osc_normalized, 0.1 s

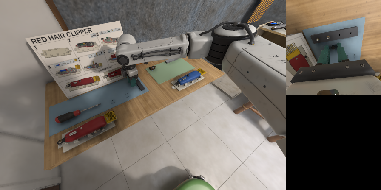R 893 32 872, -1 0 -100, -100 -3 1, 27. Base. Head -28 54. Camera 507 161 1305, 51 -27 -81, -47 -88 0

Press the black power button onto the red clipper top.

[0.001, 0.000, -0.006, 0.000, 0.000, 0.000, 0.43, 0.000, 0.000, 0.000, 0.000, 0.000]
